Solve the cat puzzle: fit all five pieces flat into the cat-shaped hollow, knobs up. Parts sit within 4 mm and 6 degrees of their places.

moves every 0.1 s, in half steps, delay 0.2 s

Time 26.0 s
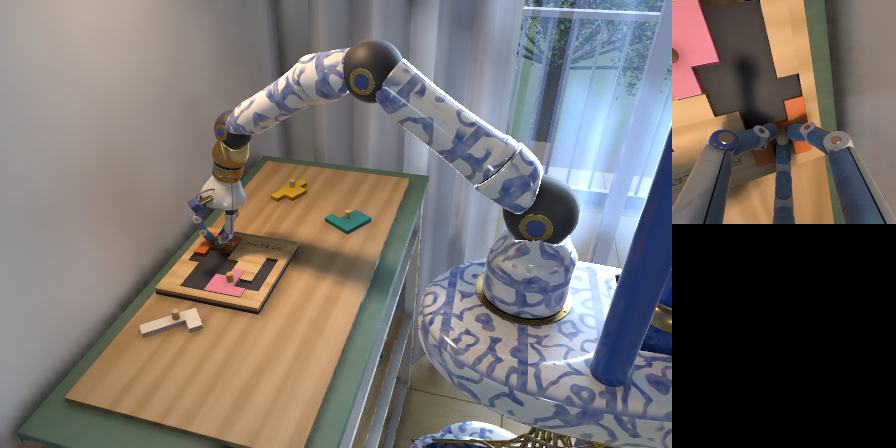C534 R435673493476597495449491586014t500483645i512507645m487507645e514574462

R514458525500514502500i504502501m497502501
R529462551500530502500t500498501i504502501m497502501
R544476576502542502500t500498501i504502501m497502501
R549490594502550504500t500498501i503502501m497502501
R554498599502556504500t500498501
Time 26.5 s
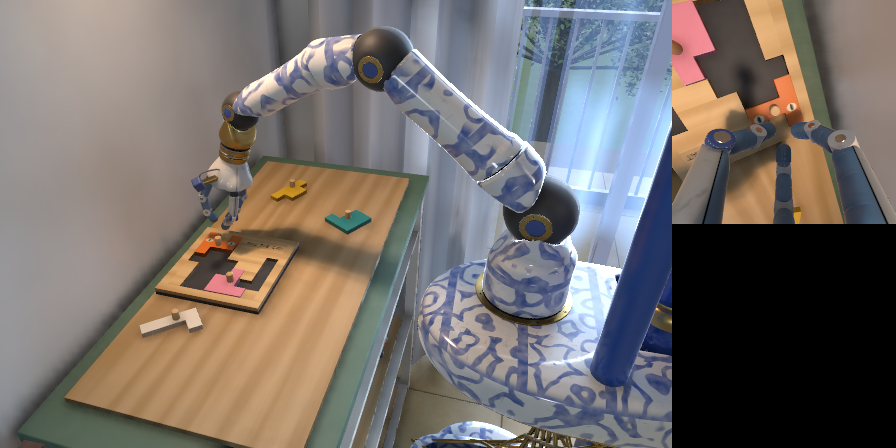C534 R443664506474596503471490595024t500480646i517509646m483509646e518569462

R556500601502558504500
R554500599504556504500
R554500599506556501500
R554498599506556501500
R551498595506554501500
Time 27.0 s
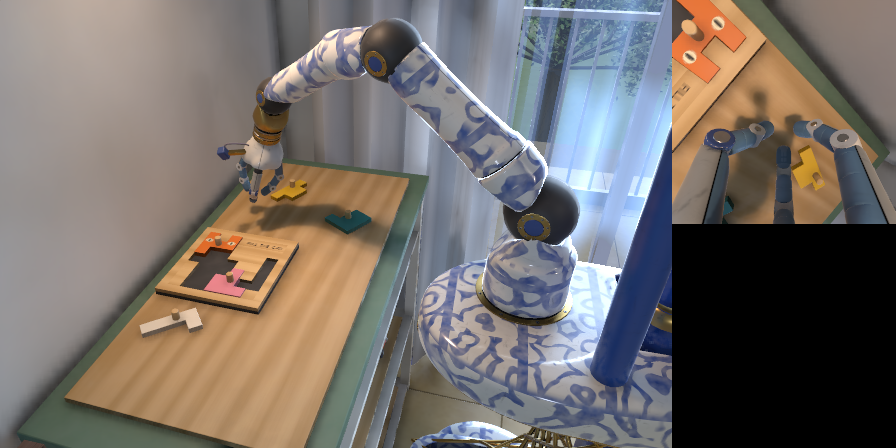C534 R456664531476596517519487597027t500478647i518510647m481510646e521568466

R547500590504550502500
R540500577504544500500
R532500559504534500500
R522500542504524500500
R512500523504512500500
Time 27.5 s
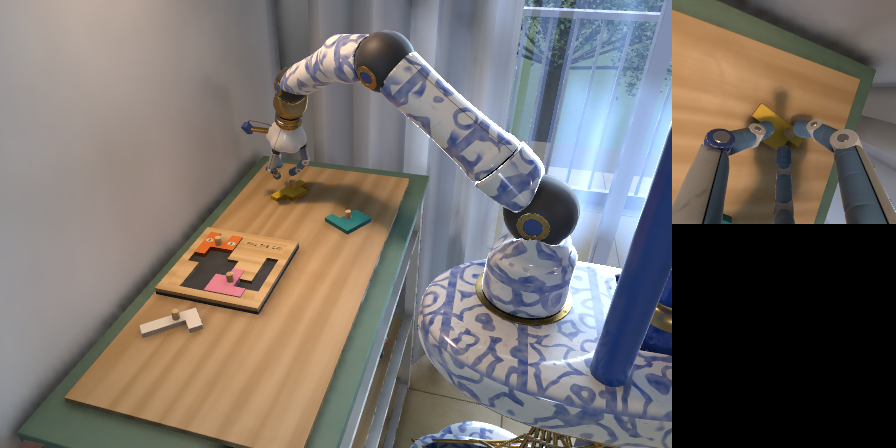C534 R468664553486595529558484580027t500478647i518510647m481510646e518574471

R505500508502504500500
hold
hold
R504520498
R508540495t500503500i498499500m502499500
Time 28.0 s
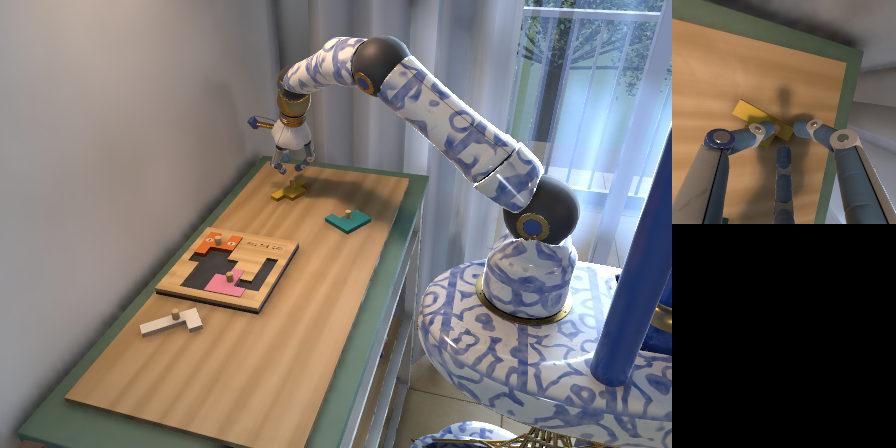C534 R470664556487594531563483576027t500478647i518510647m481510646e518576471

R508544497t500503499i497498499m503499499
R504538498t500507497i492495496m508496496
R500528500t500503500i497499500m503498500
R500520500t500503499i496498499m503498499
R500510500t500498501i502502502m497501502
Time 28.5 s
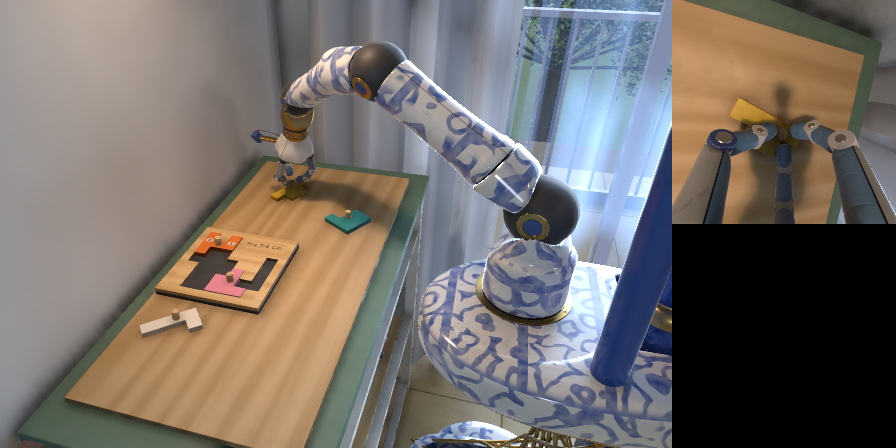C534 R471674555488594531563483576015t500484645i513507644m487508644e516579473

R500506498t500501500i499499500m501500500
Rt500506498i493496497m507496497
Rt500511495i486492492m514492492
Rt500509496m512493493
Rt500505498i492496496m508496496
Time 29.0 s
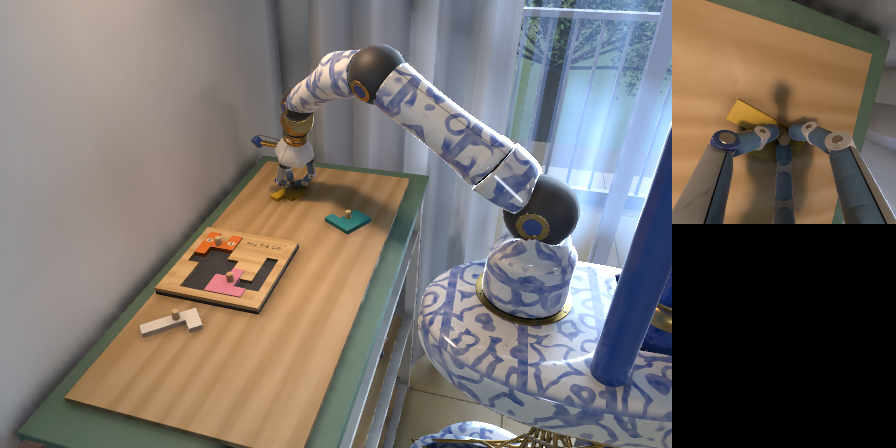C534 R471675555487594531563483576011t500486645i511506645m488507644e516579473

Ri493496496
hold
R502498500
hold
hold
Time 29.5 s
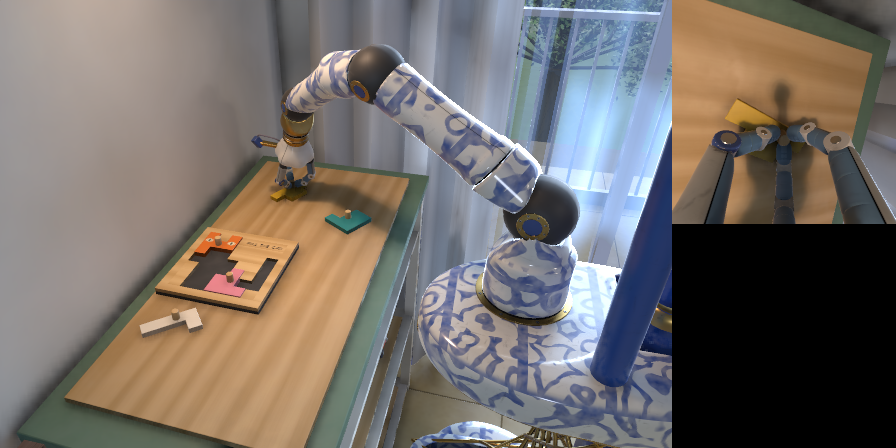C534 R472675555488594531563483576010t500486645i511506645m489507644e516579473

hold
R500480500
R498458496500498500500
R490440483500486500500
R483436466500472498500t500506497m506495496
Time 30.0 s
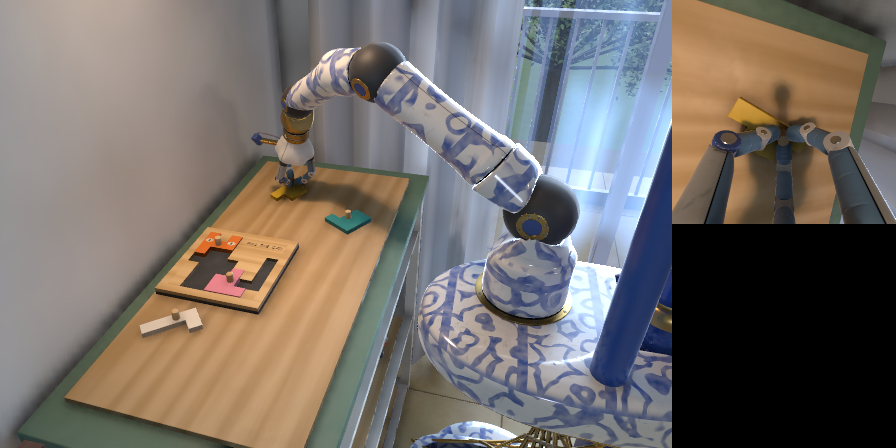C534 R471671555487594531562483576010t500486645i510506644m489507644e517577472

R473452444500456498500m507494496
R465476429500444498500t500508496i491495495m509493495
R460492421500440498500t500510495i490494494m511493494
R460498421500438500500i489494494m511492493
R460500421498438500500
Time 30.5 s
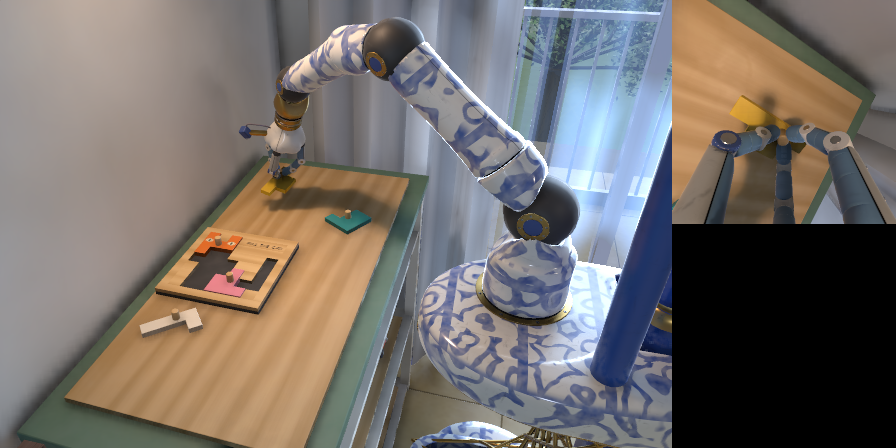C534 R463661539477594524525482595009t500486645i510505644m489506644e523566467

R460498421498438498500
R460500421500438498500t500510494i490494494
R460500421500438500500
R460500421498438500500
R458500422498438498500
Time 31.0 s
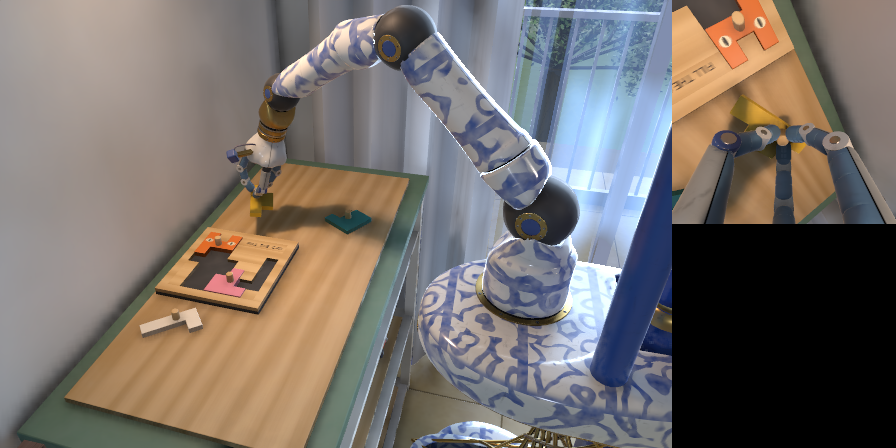C534 R451661515468595505463482591009t500486644i510505644m489506644e526563467

R458500422500438498500
R458500422500438500500t500508496i493496496m509494495
R460500419500438500500t500506497i496497498m506495496
R460502421500438500500
R463502429500444500500t500507497i495496497m507494496
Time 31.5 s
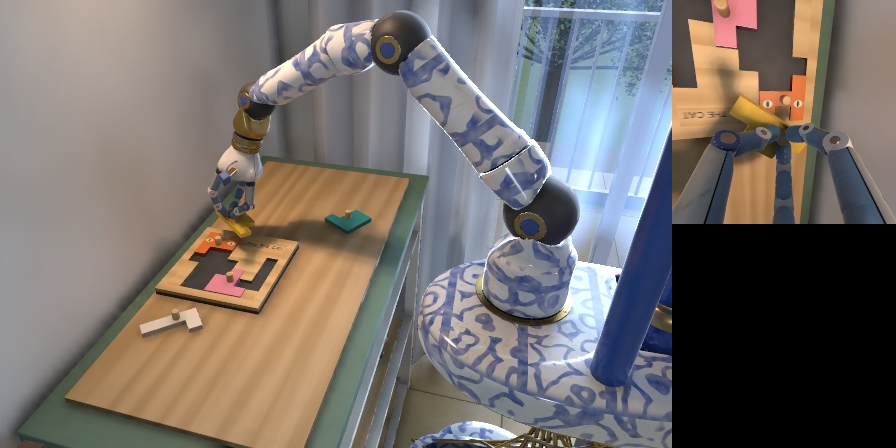C534 R441661496471595489422483560009t500486645i510505644m489506644e523567468

R468506439498452500500i495497497m506495496
R475514454498464500500
R483518468500474500500
R490512483500486500500
R497504494
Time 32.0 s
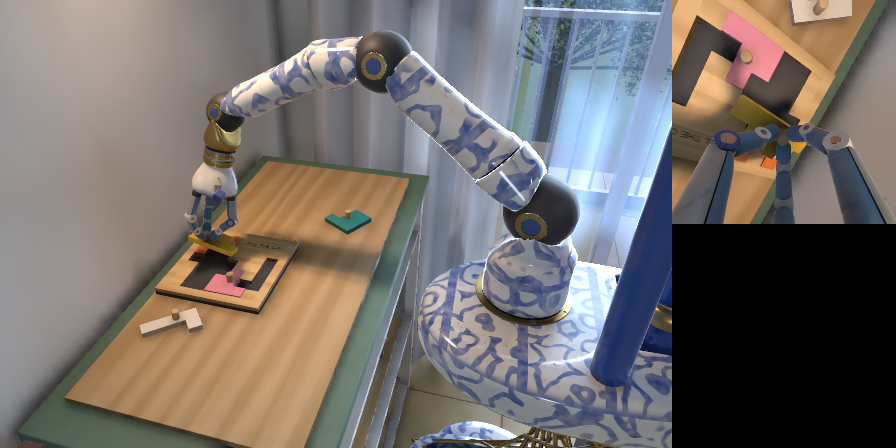C534 R433664481478595478405483525010t500486645i510506644m489506644e517574468

hold
hold
R496508500505494491500
R494516501508488483500
R496522498t500508496m507494496
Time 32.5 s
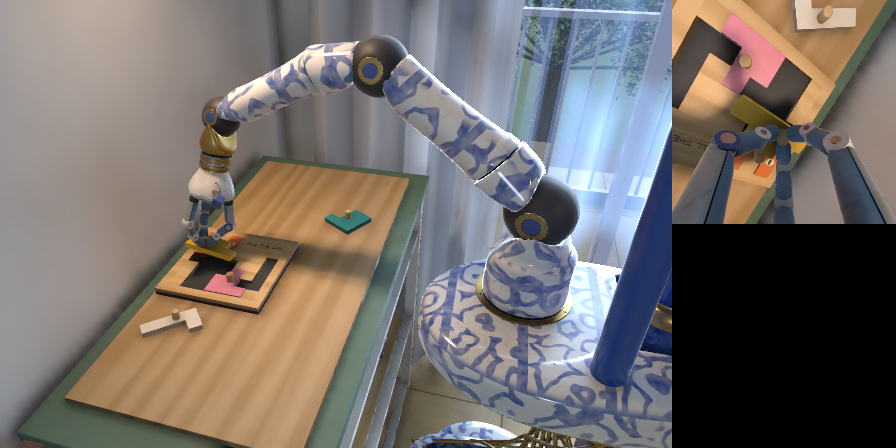C534 R432665481480596479403485521010t500486645i510506644m489506644e515576467

R500522500502498496500t500507496i496497498m506494496
R502516500
R500514500
R500510500
R500506502
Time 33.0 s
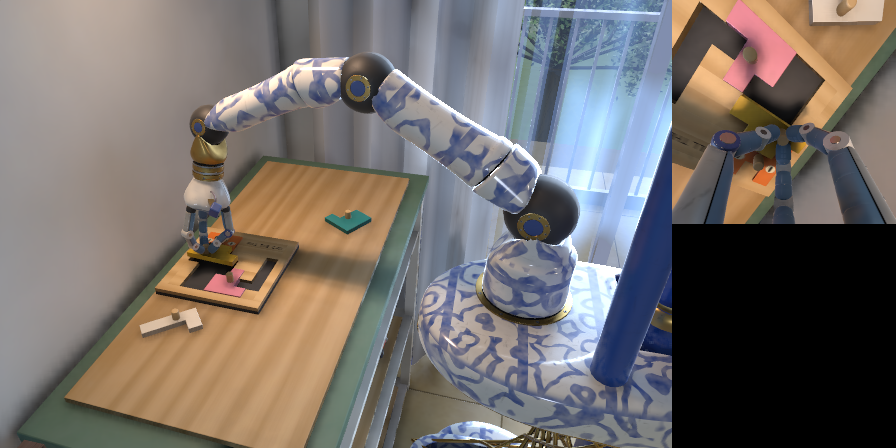C534 R432670480487597480402490517010t500486645i510506644m489506644e511581467

R502504502502500500500
R502504502502500498500
R500504500503500494500
R500508498505500491500
R500510498505500491500i495496497
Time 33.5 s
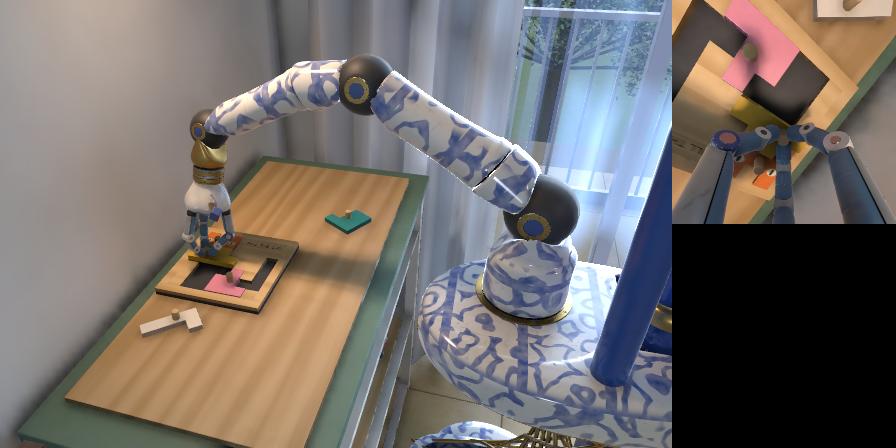C534 R432672481490598482402493517010t500487644i511506644m489506644e510582466

R500508498505500491500t500507497i495495497m507493496
R500506498t500508496i493494495m508491494
Rt500509495i491493494m510491493
Rt500508496i493495496m508492495
Rt500510495i491494495m509491494
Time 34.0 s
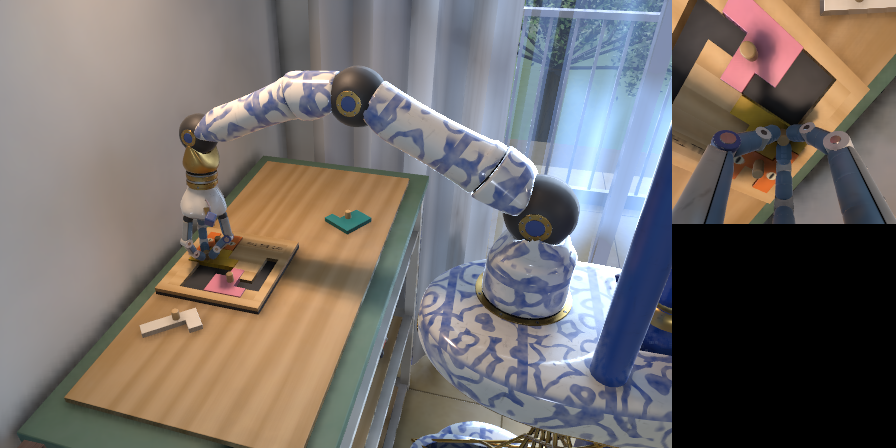C534 R432673481494599485402496517009t500487644i511505644m489506644e508585464

Rt500508496i493495496m508493495
Rt500503499i497498499m503498499
R500498500t500499500i501500500m499500500
Rt500499500i501501500m499500500
Rt500498500i502501500m498501500
Rt500498500i502501500m498501500
R500496500t500498500
R500482500i502501500m498501500
R500466496t500497501i504502501m497502501
R497458474496498502500t500496501i504503501m496502501
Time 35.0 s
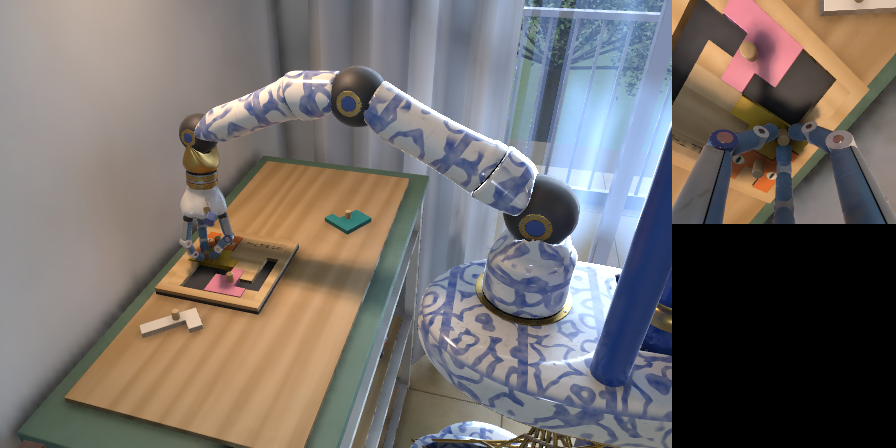C534 R432672481494599485402497517016t500483645i513507645m486508644e508585464

R495460450494494505500i504503502m496502502
R493474424492492505500t500497501
R489488407491490507500i502501501m498501501
R488496397491488509500
R490500396491490511500
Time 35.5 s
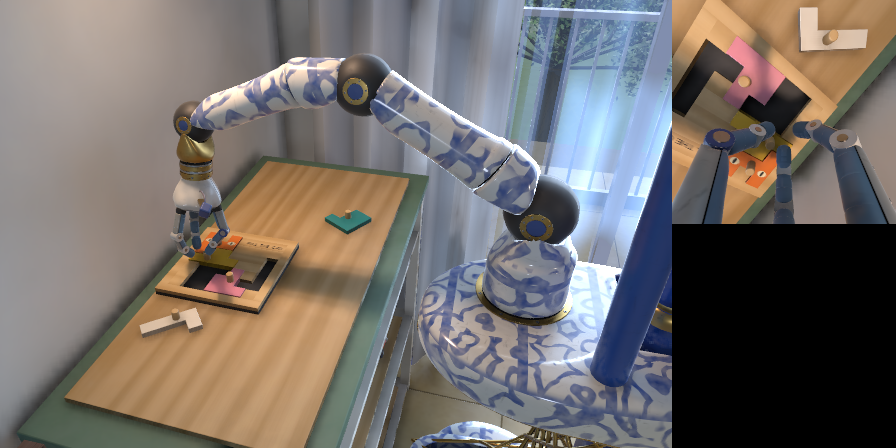C534 R430664468491598480401494513026t500479646i518510646m482510646e510578459

R491500406493492511500
R490500421493492509500
R492498436495492507500
R496498454497496506500
R498498476498498504500
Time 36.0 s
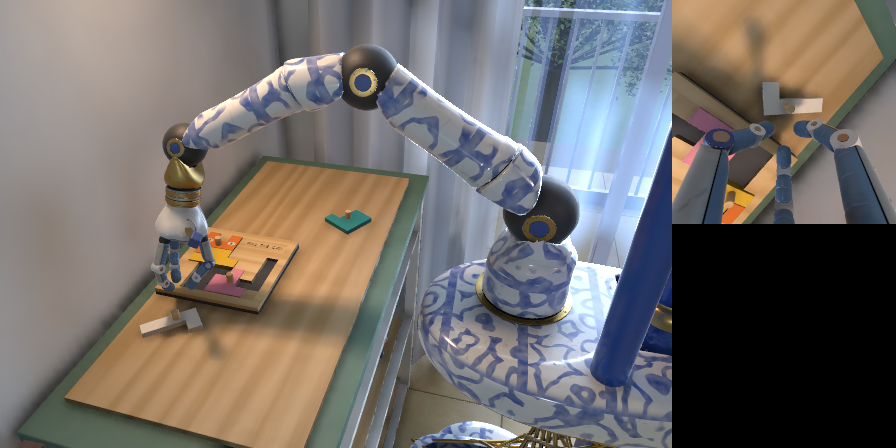C534 R427664443485595473401486505027t500478646i519511647m481511646e511574452

hold
R500500500
hold
R500502500
R498520502
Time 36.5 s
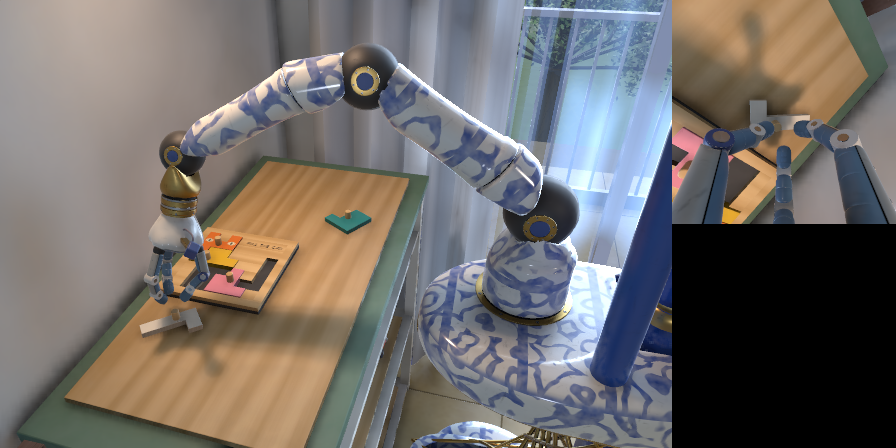C534 R426664439483595472401484503027t500478646i519511647m481511646e511573452

R498538502t500502500i497499500m502499500
R498544502i497498499m503499499
R498538502t500505498i492496497m508496497
R500528502t500503500i497498500m503498500
R500518500t500502499i497498499m503498499
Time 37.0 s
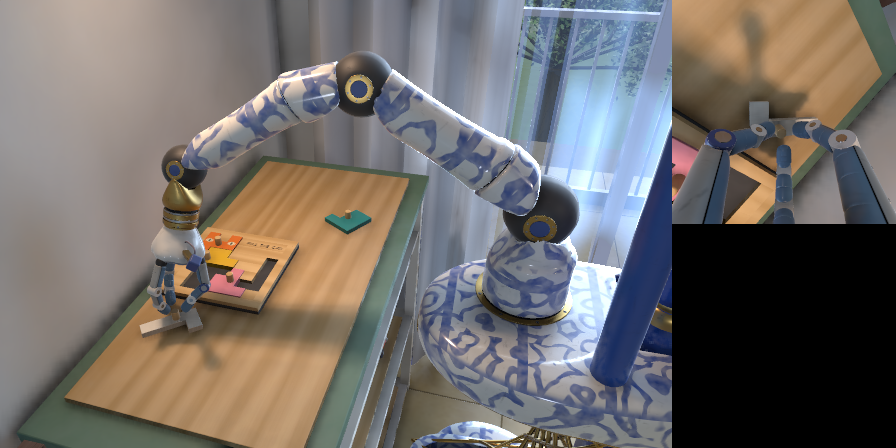C534 R426672439484595472401484503021t500481646i516509646m484509646e508577452

R502512500t500506498i492496497m507496497
R502508500t500499501i501501501m498501501
Rt500503499i495497498m504498498
Rt500506497i490494494m509495495
Rt500510495i485491491m515491491
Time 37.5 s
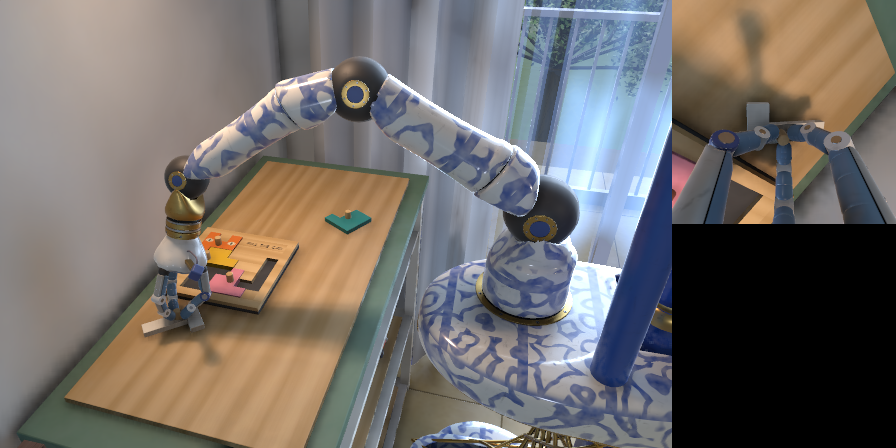C534 R426675439483594472401483503013t500485645i512507645m487507645e508578453

Ri487492492m513492493
hold
R500498500
hold
R500498500
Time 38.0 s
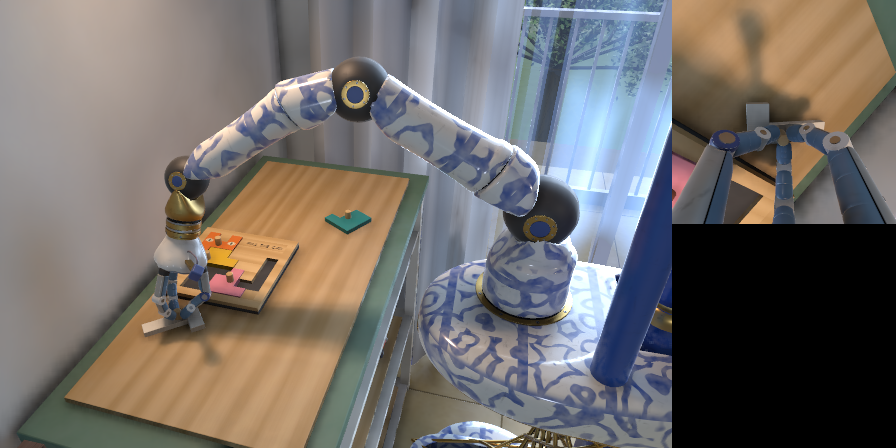C534 R426675439483595472401484503009t500486644i510506644m490506644e508578453

Rt500505498i493496496m507496496
hold
hold
R500478500m507495496
R502456502500502500500
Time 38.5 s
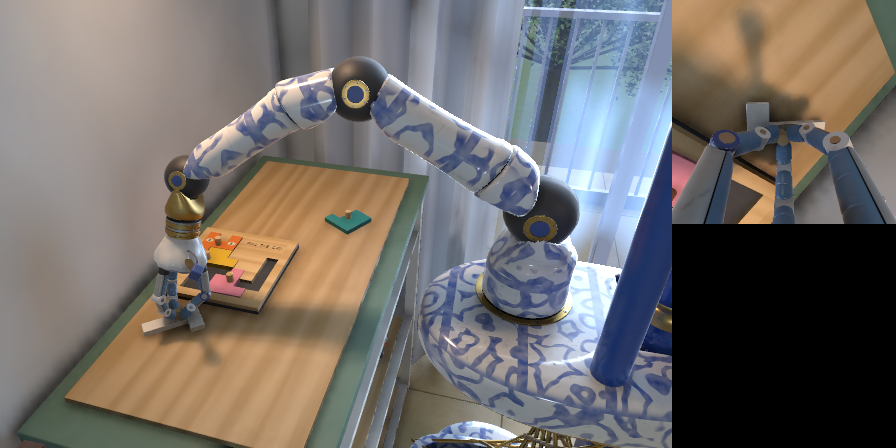C534 R426675439483595472401484503010t500486644i510506644m489506644e508578453

R509438505500516498500
R517434510500530498500
R526452516500546498500t500507497i492495496
R530476521498558496500t500508496i490494494m509494494
R533490525498562496500t500510495i489493493m511493493
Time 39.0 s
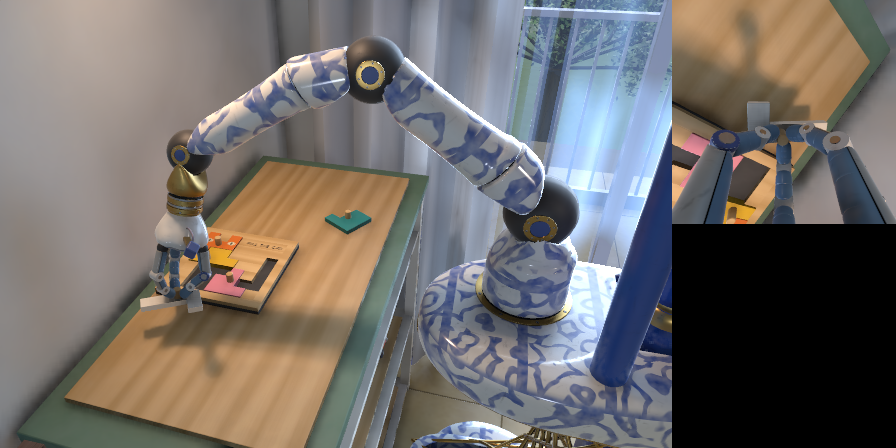C534 R429661441479595476404484524010t500485645i510506644m489506644e515567450

R535496525500564496500i488493493m512492493
R536498523499564494500
R534498523499562494500t500510495
R532500523500562496500
R534500521498564496500
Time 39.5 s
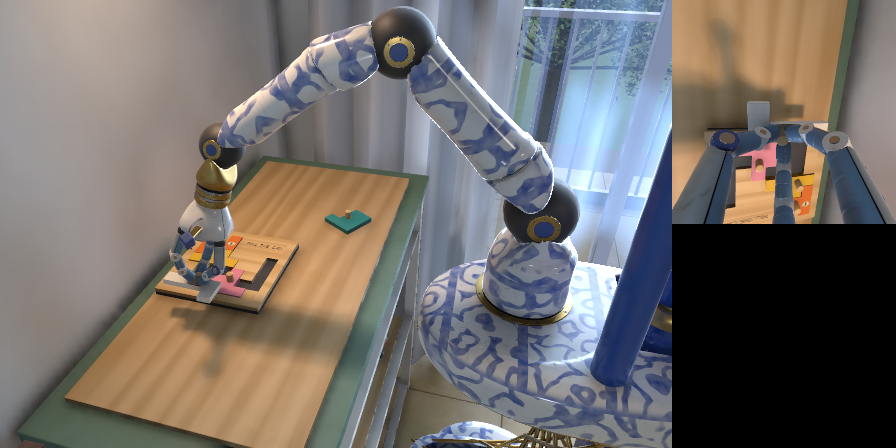C534 R438660448472596490434488574009t500486645i510505644m490506644e523557442

R534498521498564496500
R532498523498564496500
R532500523498564496500
R532500523498564496500
R532498523498562498500
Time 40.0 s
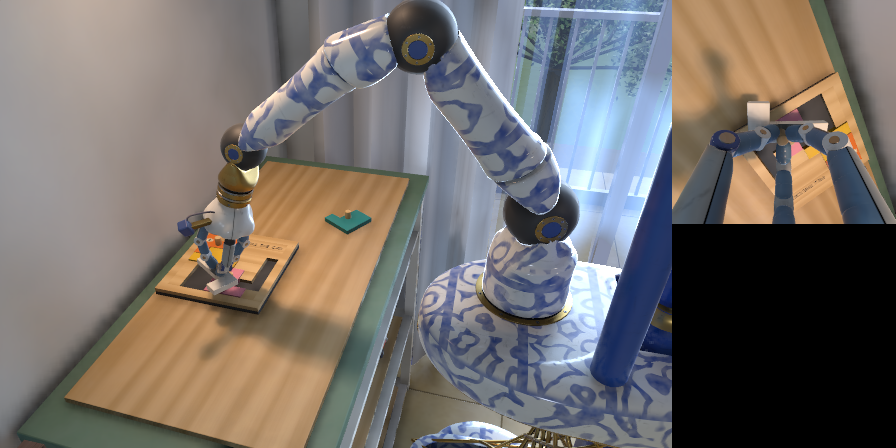C534 R448660454473596504486492599009t500486645i510505644m490506644e528553433

R534500523498562498500
R534500523498564498500
R532500523496564498500
R528502521496558498500t500511495i489494494m511492493
R524506518498550498500
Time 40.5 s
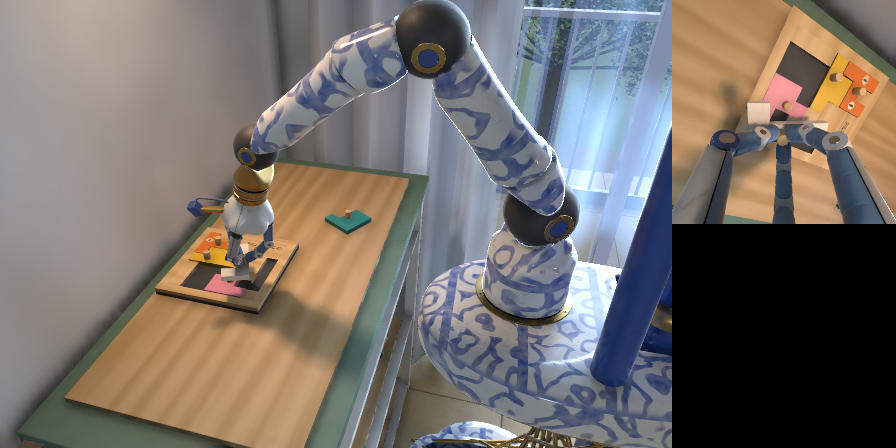C534 R457660461481597515544495590009t500486645i510505644m490506644e530552425

R517514514500538498500
R513518511500526498500
R509514505500514500500t500509495i492494495m508493494
R502504502500504500500t500506497i495496497m506494496
hold
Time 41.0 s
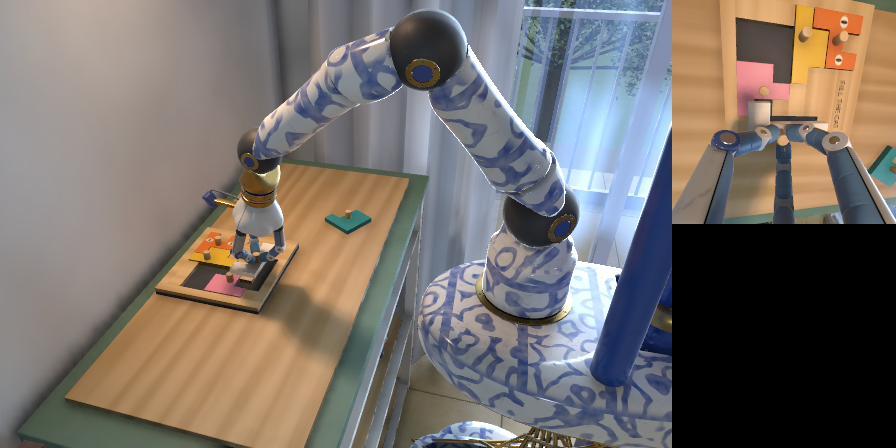C534 R462664464487597519570495571009t500486645i510505644m489506644e528555421

hold
R504512504498498504500t500507496
R507526507499498508500
R505528508
R500522502
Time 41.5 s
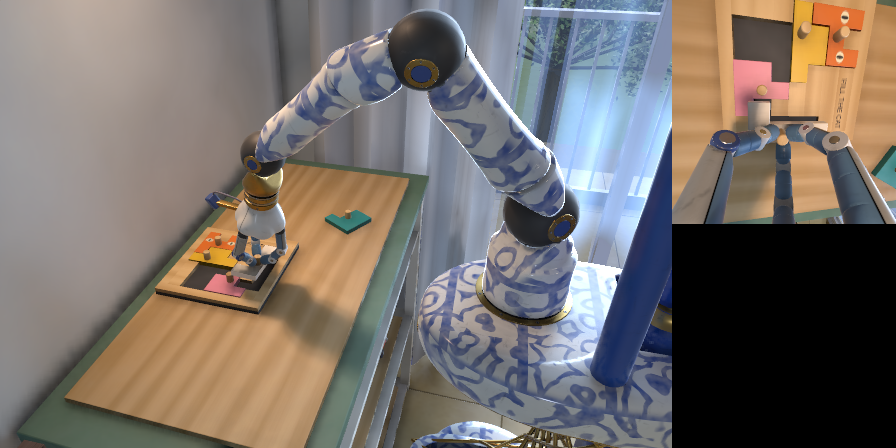C534 R462667465484597519569498572010t500485645i510505645m489505644e527555422

R500518500
R500512500498500502500
R502508500
R502506500
R502506502
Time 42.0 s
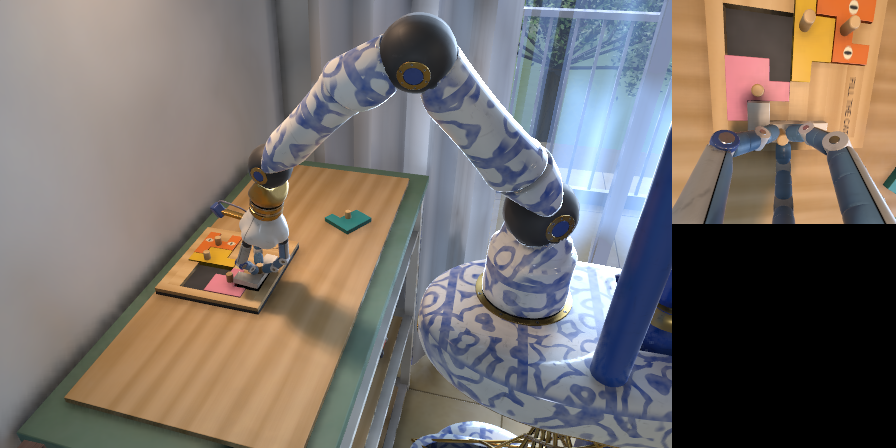C534 R462671465483597518569499572010t500485645i510505645m489505644e525556423

R500504502502500498500
R500504500503500494500
R500506500505500491500
R498510498505500491500
R498508498505500491500t500509496m507495496
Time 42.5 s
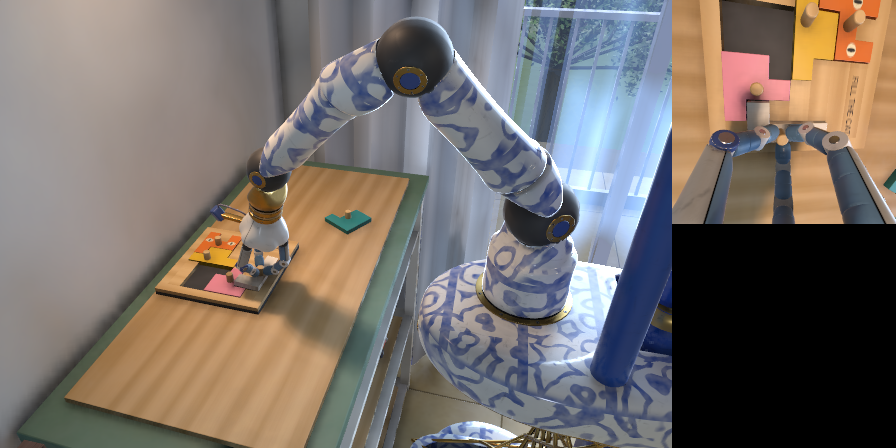C534 R462672465487597520569495572010t500485645i510505644m489505644e523558422

R498506500t500508496m506495496
R500502500t500509496m507495496
Rt500510495i493495496m508494495
Rt500512494i491494495m510493494
Rt500509496i492495496m508494495
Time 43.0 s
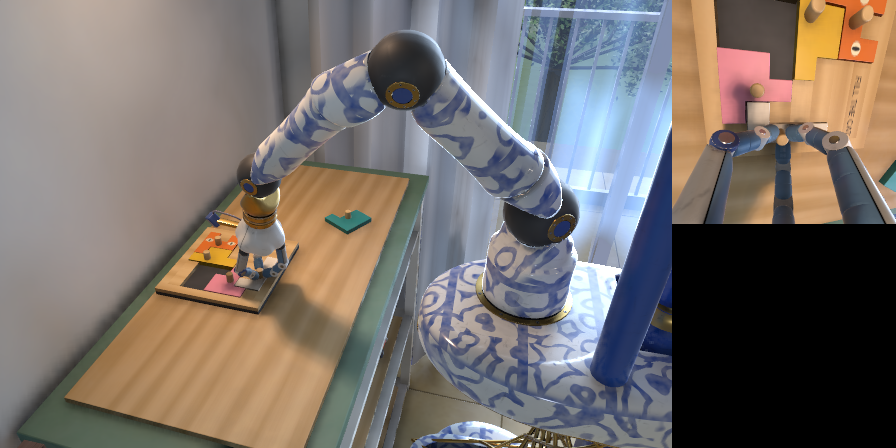C534 R462673465490597522569491572009t500485645i510505644m489505644e522560419

Rt500503499i497498499m503498499
Rt500499500i501500500m499500500
R500500500t500499500i501501500m499501500
Rt500498500i502501500m498501500
Rt500498500i502501500m497501500
R500496500t500498500i502501500
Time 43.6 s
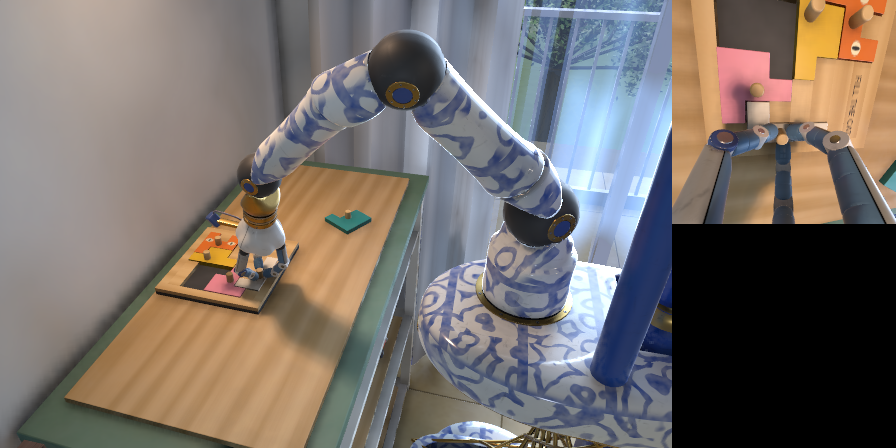C534 R462673465490597522569491572014t500483645i512506645m488506644e522560419

R500480500t500498500m498501500
R502464504i504503500m497502501
R516458523502506498500t500498501i504503501m497503502
R535464547504516496500t500498501i504504501m496503502
R549478570504524496500i503503501m497503501
R560490583503528494500i502502501m498502501
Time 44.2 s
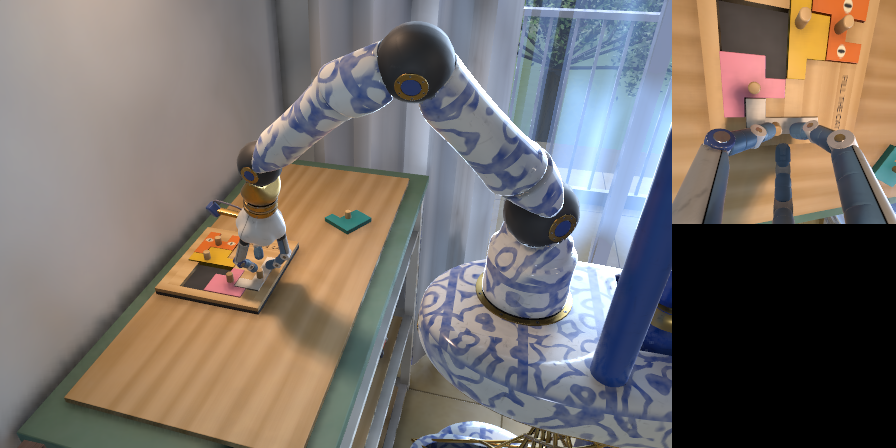C534 R465666468492597523571490570022t500480645i516508645m484508645e526556420

R565498590505530491500t500499501
R567500590505530491500
R567500590503530492500
R567500592501530490500
R565500592501530490500
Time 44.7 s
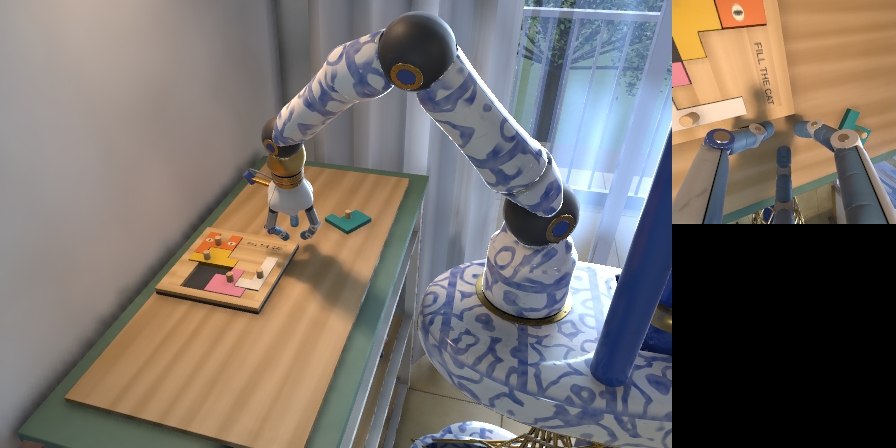C534 R482664491504596527586483548027t500478647i519511646m481511647e524556427

R565500590501530490500
R558500581499528490500
R551500571499524492500
R539500554499518494500
R530498539500514496500
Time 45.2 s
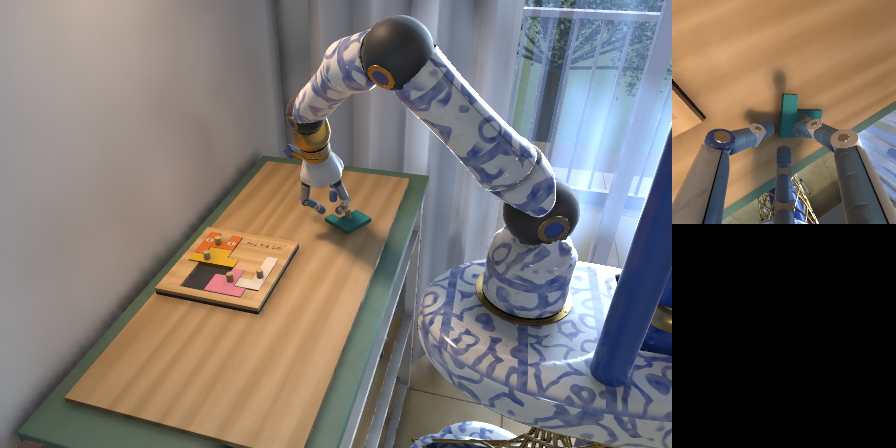C534 R499664513520595522594475524027t500478647i519511646m481511647e519561439

R516498523
hold
hold
R500500498500500500500
hold
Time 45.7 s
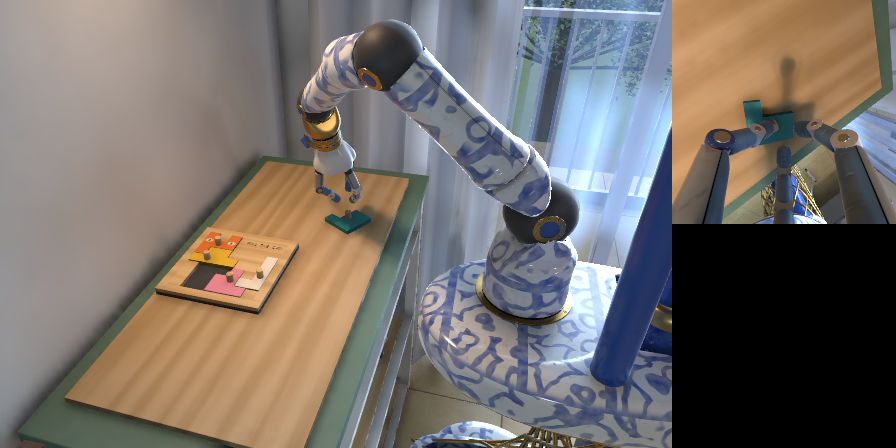C534 R505664520523595520595473516027t500478647i519511646m481511647e518563443

R502504496
R503510492
R503518492
R503526492t500503500i498499500m503499500
R501536494t500503499i497498499m504498499
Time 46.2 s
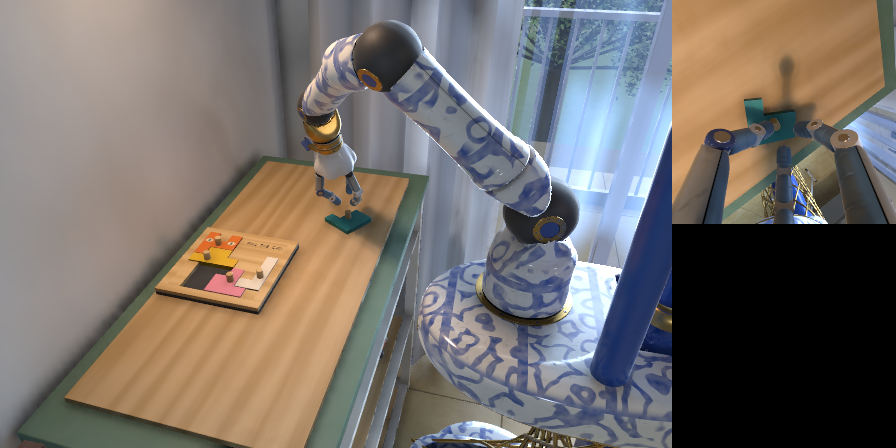C534 R505666519523595520595473516027t500478647i519511646m481511647e517563442

R502538498t500507497i492495496m509495496
R500528500t500503500i497498500m503498500
R500518500t500503499i496498499m504498498
R500510500t500498501i502502502m498501502
R500506500t500501500i498499500m502499500
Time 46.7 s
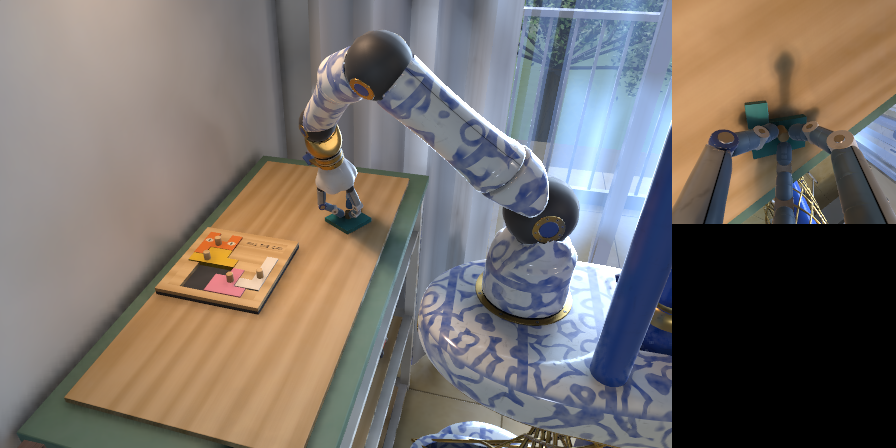C534 R505674518524595520595473516015t500484646i514508645m487508645e514567444

R500504500t500506498i492495496m508495496
Rt500510496i486491492m515491492
Rt500510495i485491491m514491491
Rt500509496m514492492
Rt500507497i488494494m511494494
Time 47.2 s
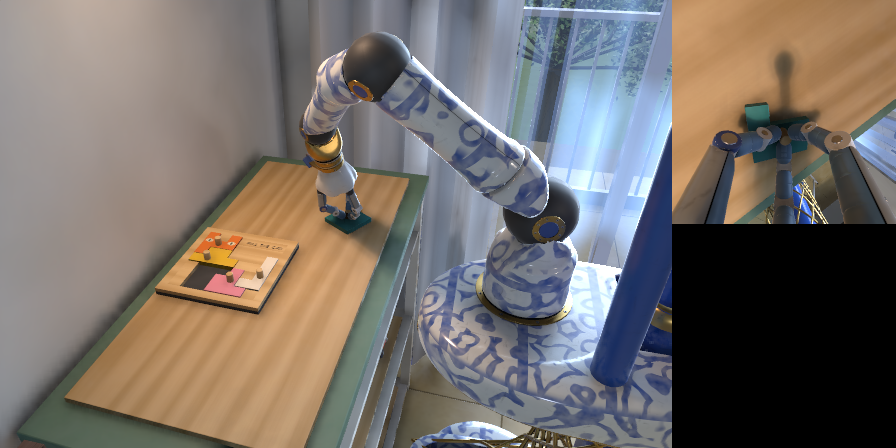C534 R505675518523595520595473516009t500488644i512507645m490506645e514567444

Rt500505498i490495495m509496495
R500498500m510495495
Rm509495495
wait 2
R500478500
R498456498500498500500e522474494
R491442491500484500500
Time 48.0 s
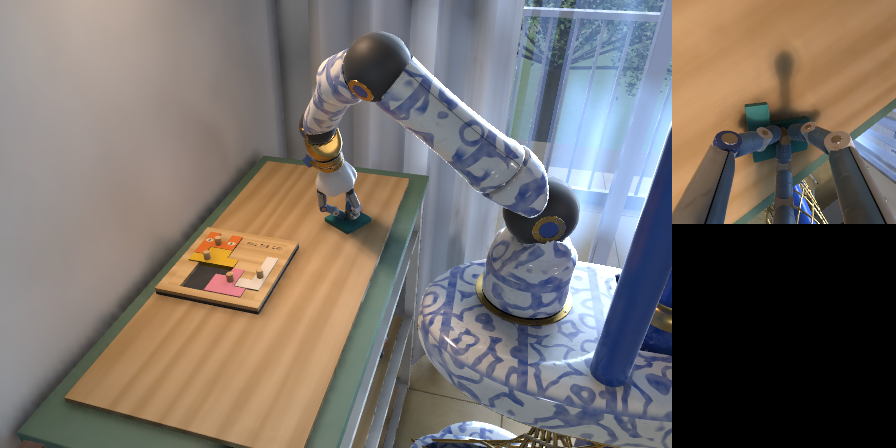C534 R505674518523595520595473516010t500488645i512507645m489506645e515566443

R480440484500468500500
R469458475500454502500
R463480469500444502500t500506497m510496495
R461492470498438502500t500508496i488494493m512495493
R461496468498438502500t500509495i486493492m514494492
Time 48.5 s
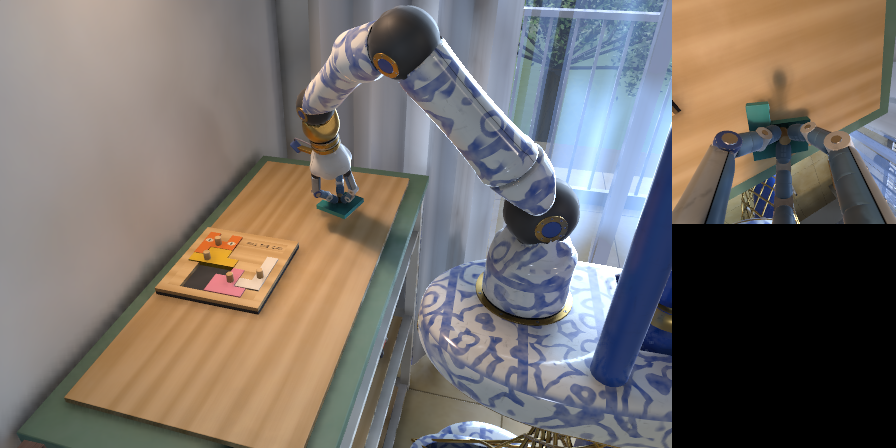C534 R498662513512595527582475551010t500488645i512506645m489506645e524556439

R463500469498438502500t500510495
R461500470498438502500m514493492
R461500470498438502500i486493492
R461498470496438502500
R461498470496438500500
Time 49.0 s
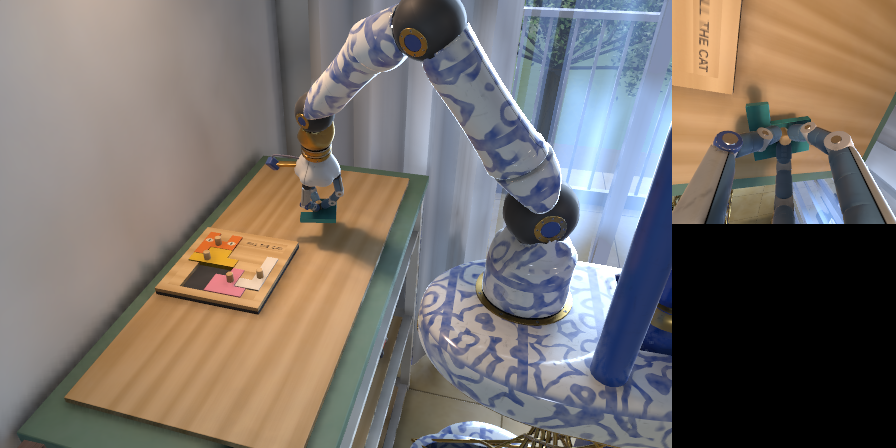C534 R488662505496596528545477586009t500488644i512507645m490506645e532551440

R461500470496438500500
R461500470496438500500
R461500472496440500500
R461500472496438500500
R461500472496436500500
